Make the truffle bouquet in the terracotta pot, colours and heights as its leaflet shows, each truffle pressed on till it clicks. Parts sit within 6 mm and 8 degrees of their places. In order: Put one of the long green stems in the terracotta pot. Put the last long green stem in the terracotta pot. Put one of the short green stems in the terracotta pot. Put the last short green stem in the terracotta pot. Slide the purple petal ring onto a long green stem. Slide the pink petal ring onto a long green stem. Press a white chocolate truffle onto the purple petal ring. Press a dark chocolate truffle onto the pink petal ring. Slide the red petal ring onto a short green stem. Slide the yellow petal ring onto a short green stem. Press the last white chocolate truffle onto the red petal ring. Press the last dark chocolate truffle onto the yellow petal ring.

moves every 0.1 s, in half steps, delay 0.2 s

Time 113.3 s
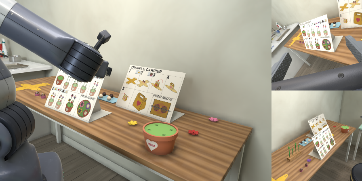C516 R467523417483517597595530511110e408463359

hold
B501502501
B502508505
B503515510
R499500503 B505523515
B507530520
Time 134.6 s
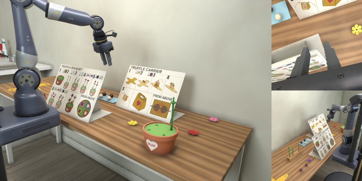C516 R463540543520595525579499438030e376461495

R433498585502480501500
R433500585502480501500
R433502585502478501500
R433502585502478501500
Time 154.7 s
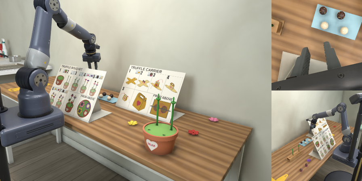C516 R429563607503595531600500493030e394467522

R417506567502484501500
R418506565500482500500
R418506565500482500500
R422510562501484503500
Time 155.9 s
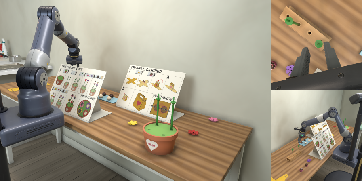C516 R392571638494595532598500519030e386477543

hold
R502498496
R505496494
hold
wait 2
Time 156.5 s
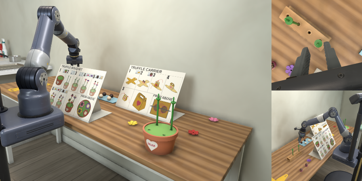C516 R393571637494595532598500519030e387477543

R499510497
R498522499
R498534499
R498542499
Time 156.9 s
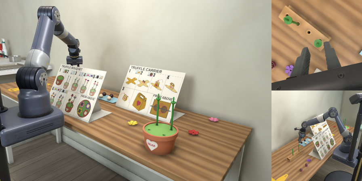C516 R392574637494595531598500519030e387478544

R501542498
R501534498
R501524498
R501514498
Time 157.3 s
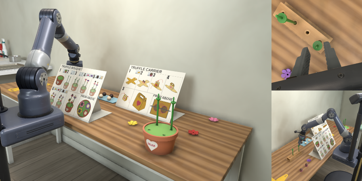C516 R392583637494595531598500519030e387481548

R502506496
hold
hold
hold
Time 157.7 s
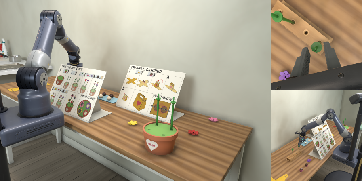C516 R392585637494595532598500519030e387481549

R501498498498500499470
hold
R499498497
hold
hold
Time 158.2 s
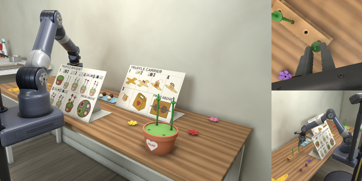C516 R392585637494595531598500519013e387482549

hold
R501488498
R501472498
R501446498
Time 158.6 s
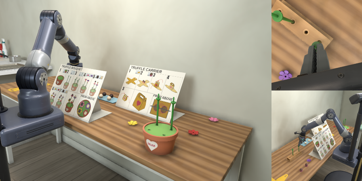C516 R392584637494595531598500519005e387481549

R502416496
R510404487500502500500
R525406472502506501500
R542426454500512500500
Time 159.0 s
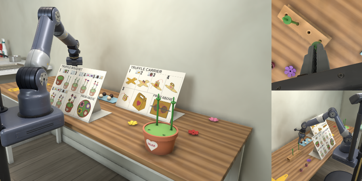C516 R393568637495595531598500518005e387476542

R558450435500516500500
R570470423500516500500
R575480418500518500500
R577484417498520499500
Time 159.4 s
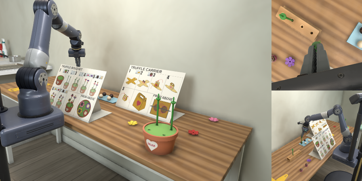C516 R405556624498595532600500508005e389469528

R577484417498520499500
R575486416500518500500
R575486416500518500500
R575486418498520499500
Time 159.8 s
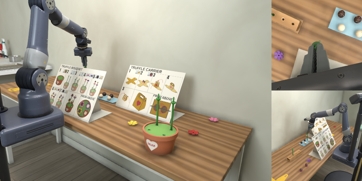C516 R421553606502595532600500493005e390464514

R576486419498520499500
R575486418498518499500
R575486416498520499500
R575486416498520499500
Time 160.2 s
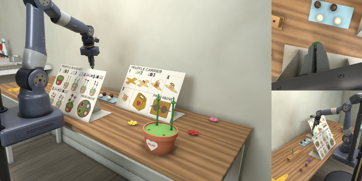C516 R437550588506595531598500479005e389462504

R573486417500518500500
R574484415501520498500
R572486415499520497500
R570486414498520499500
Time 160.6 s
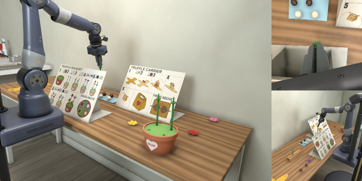C516 R454547569511595530594500465005e388462498

R569486411498520499500
R565484409498520499500
R563484410498518499500
R564486408498518499500
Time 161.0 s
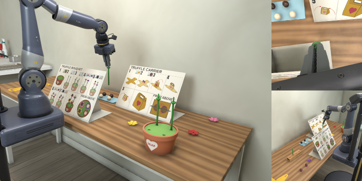C516 R468543550516595528587500451005e387461495

R562488408498520499500
R558486406500520500500
R556486405500518500500
R555486402498518499500
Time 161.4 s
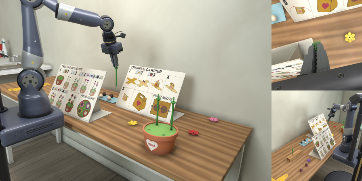C516 R481540529519595526579500439005e390462494

R555486402498520499500
R553486403498520499500
R554486401498520499500
R553486403498518499500
